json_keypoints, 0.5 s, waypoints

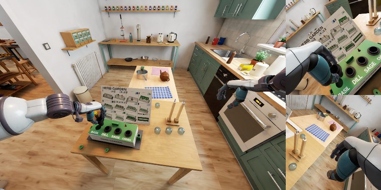R 596 -404 343, 0 0 -100, 98 18 0, 45, tips 21 25 153, 34 90 155, 9 91 155. L 493 337 197, 0 0 -100, -95 32 0, 33, tips 22 -30 153, 34 -82 154, 9 -85 155. Base. Camera 161 11 714, 75 9 -65, 12 -99 0
{"right": {"points": [595.8, -403.9, 463.3, 563.6, -409.5, 343.3, 627.8, -397.5, 343.3], "thumb": [21.4, 24.8, 153.4], "index": [33.6, 90.3, 154.9], "middle": [9.3, 90.7, 154.9]}, "left": {"points": [492.6, 336.4, 317.4, 467.7, 345.4, 197.4, 517.9, 328.6, 197.4], "thumb": [21.6, -30.4, 152.8], "index": [33.9, -82.4, 154.1], "middle": [9.1, -85.0, 154.8]}, "base": [0.0, 0.0, 0.000]}

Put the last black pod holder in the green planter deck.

{"right": {"points": [596.2, -403.8, 463.0, 564.0, -409.8, 343.0, 628.2, -397.6, 343.0], "thumb": [21.3, 23.9, 153.4], "index": [34.0, 90.9, 154.9], "middle": [9.3, 90.6, 154.9]}, "left": {"points": [485.3, 372.4, 287.5, 467.0, 378.7, 167.5, 504.1, 367.1, 167.5], "thumb": [22.5, -41.1, 150.8], "index": [32.9, -79.3, 153.3], "middle": [8.8, -77.1, 151.8]}, "base": [-1.0, 0.5, 0.000]}
